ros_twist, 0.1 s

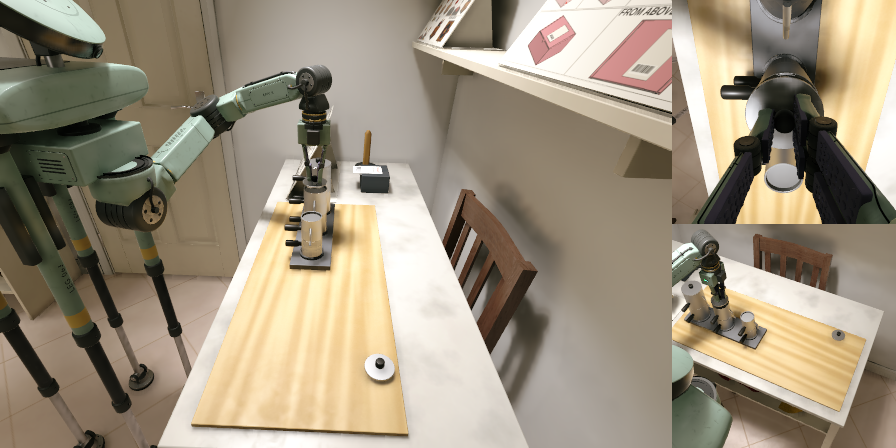R 610 248 213, 0 -1 -100, 99 15 0, 15. Base. Camera 809 -613 584, -13 85 -52, 99 17 3

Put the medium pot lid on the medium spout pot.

twist: {linear: {x: 0.003, y: 0.006, z: -0.005}, angular: {x: 0.00, y: 0.00, z: 0.00}}
gripper: {position: 0.008}
cmd_vel: {linear: {x: 0.000, y: 0.000}, angular: {z: 0.00}}
